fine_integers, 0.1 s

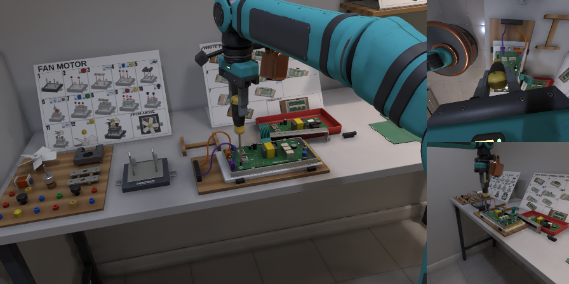R 562 274 216, -2 2 -100, 88 48 0, 31. Camera -210 266 566, 86 9 -50, 5 -100 -8
56170,27359,21612,-15831,-26839,-198,3092

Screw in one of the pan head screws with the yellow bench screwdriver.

56137,27352,21388,-23204,-20868,-290,12
